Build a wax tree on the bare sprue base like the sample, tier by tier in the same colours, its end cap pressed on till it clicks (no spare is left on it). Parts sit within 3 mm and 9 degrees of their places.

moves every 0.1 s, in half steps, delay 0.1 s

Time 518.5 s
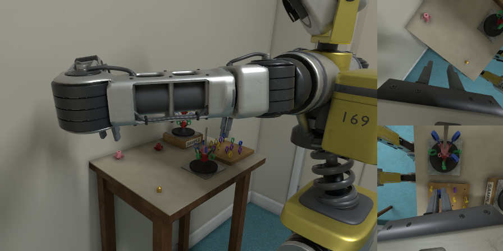C518 R539588488489597479409499541007e612517520 L447573434510594533595500470036e465524348

R503498480531406498500e444478488
R499496479530408505500e458476488
R496496479530408510500e472478491
R495496477527406516500e486484494
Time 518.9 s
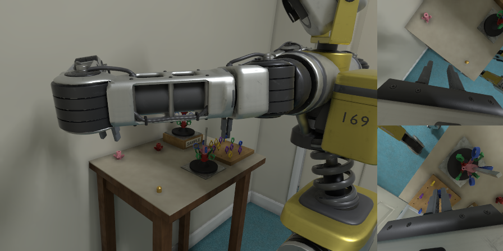C518 R539587483500600499404500471007e600511518 L447573434510594533595500470036e465525348

R492494477524408519500e497488497
R492494474519408523500e513492502
R488494470515408527500
R488496467509408530500
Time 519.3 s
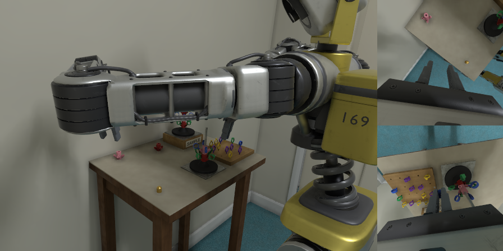C518 R538586478480597512447500415007e599508517 L447573434510594533595500470036e465524348

R483504469505418528500
R473520478503448517500
R466530488500478506500
R476520495499494501500
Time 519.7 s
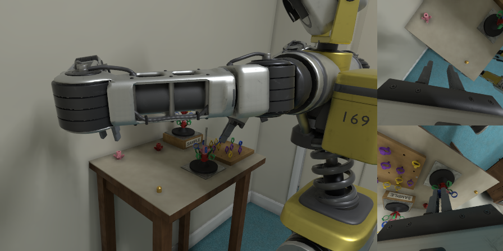C518 R534588472458591500501500400007e604511519 L447573434510594533595500470036e465524348

hold
hold
hold
R496504501
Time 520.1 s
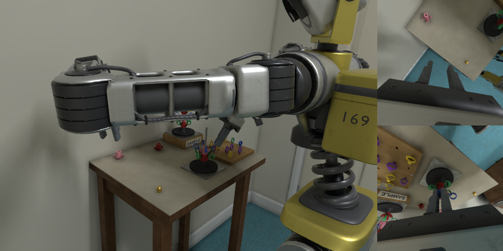C518 R531590471458591498504500400007e602513518 L447573434510594533595500470036e465524348

R493506501
R493508501
R492508500500498500500
R492510500
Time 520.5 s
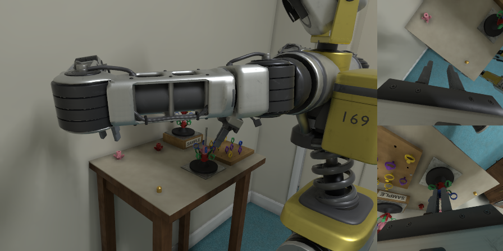C518 R529591472458591498504500400007e601513518 L447573434510594533595500470036e465524348

R492508500
hold
hold
hold
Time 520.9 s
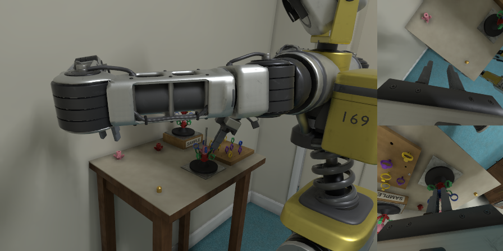C518 R528593472458591498505500400007e599514518 L447573434510594533595500470036e465524348

R500500500500500500517
hold
hold
hold
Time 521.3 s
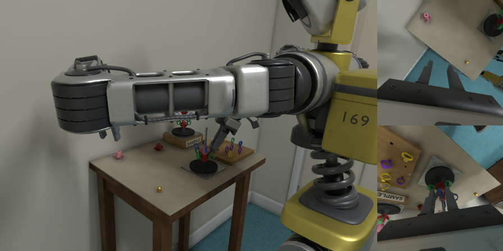C518 R528593472458591498505500400024e599514518 L447573434510594533595500470036e465524348

R506488500 L505504514500500500504
R516464502 L515510541501500499500
R524454516500516494500 L527516571504498499500
R526460539499544484500 L537522598506496500500
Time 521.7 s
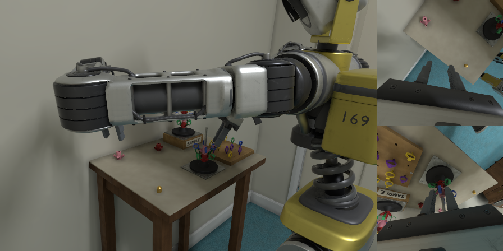C518 R530588472458591498503500400024e602512518 L450575440511593534596500470040e464525351

R522476554496568479500 L542526615504496499500
R513496562492582474500e485482493 L543528619506496497500
R509510561488586473500 L545528621507496499500
R508512560485588476500 L543526619507494499500
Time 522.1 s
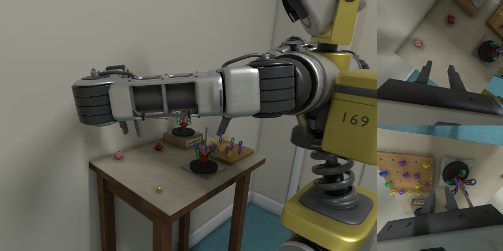C518 R534584484477597511452499412024e603507518 L459581465511592538596499473040e462529370

R509512558481588477500 L543526619507494499500
R508512557476588481500 L545526621508496500500
R505512554473588487500e514518506 L542530618508496500500
R502510554473586493500e520516506 L541538614506496500500
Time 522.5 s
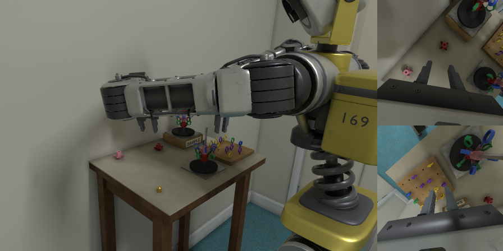C518 R536587496499600502407499462024e602509518 L469587492511590543597500476040e467534393

R499510554472586497500e530520508 L531544590506496500500
R498510552472588502500e535522508 L518550553
R495512552473588507500 L507540521
R492516555474586511500 L500518506
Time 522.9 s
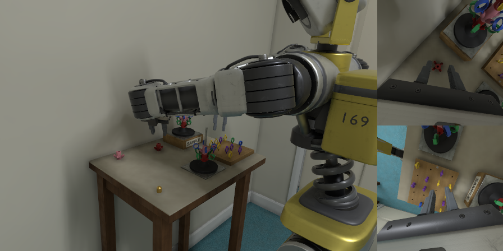C518 R536589508494598481404499529024e608514519 L476597508510588545598500479040e478539411

R492534547480570511500
R497564528487542507500e510532502
R497574511496518504500
R499564501
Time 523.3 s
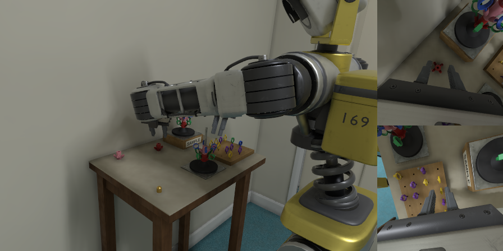C518 R535599517478594475426501567024e614521520 L476598508510588546598500479040e479540412

R500542500 L500500500
R500518500500500500500
hold
hold
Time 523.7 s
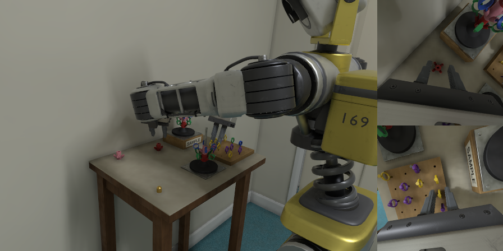C518 R535607517477594475427500568024e613525520 L475598508510588546598500479040e479540412

L499522499
L499544499500502500500
L499552499
L500542500
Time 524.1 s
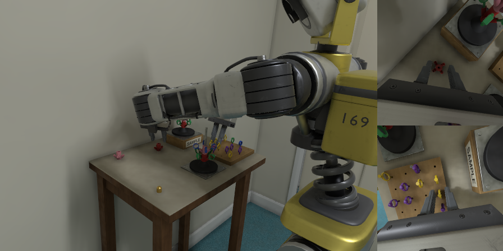C518 R535607517477594475427500568024e613525520 L475604508510588546598500478040e480542413

L500524500
L500508500
hold
hold
L500500500500500500474
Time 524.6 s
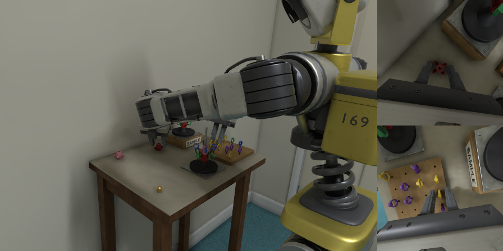C518 R535607517477594475427500568024e613525520 L475608508510588546597500478040e482545414

hold
hold
hold
L500484500
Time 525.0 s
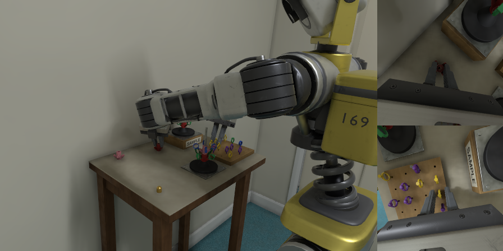C518 R535607517477594475427500568024e613525520 L475608508510588546597500478017e482545414

L501458499
L510428490
L524404476500496500500
L546404458500492500500
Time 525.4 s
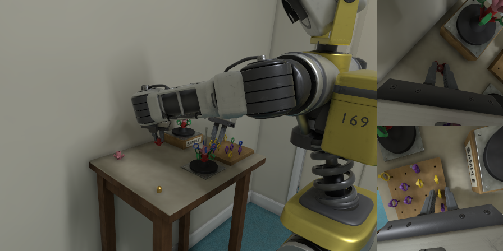C518 R535607517477594475427500568024e613525520 L476600507510588546598500478017e479541411

L569420442499488499500
L580436430499486499500e465458447
L585442426499486499500
L586444425499486499500
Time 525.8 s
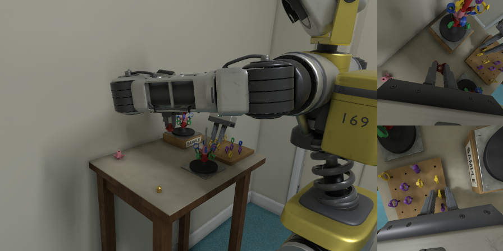C518 R535607517477594475427500568024e613525520 L489581496506588547599501486017e469531400

L586446425499486499500
L587448426499486499500
L587450426499486499500
L573468437499488499500
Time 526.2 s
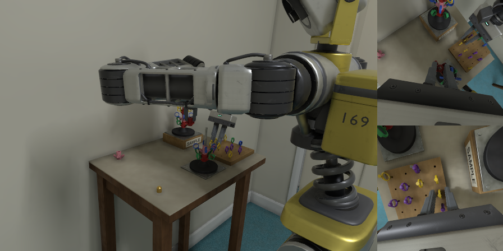C518 R535607517477594475427500568024e613525520 L508569479501588548600500497017e466525394

L552496456500492500500
L530510476500496500500
L513508490
L504504499499500499500
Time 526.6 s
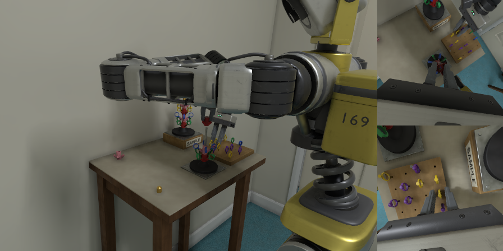C518 R535607517477594475427500568024e613525520 L520566468498588548600500504017e467523395

hold
L500500500
hold
hold
L498504516
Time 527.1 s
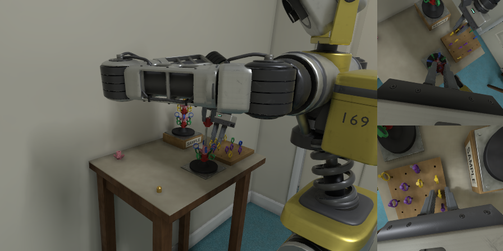C518 R535607517477594475427500568024e613525520 L520566468499588547600500504017e467523395

L497508528
L498510521
L500508508500498500500
L499506501
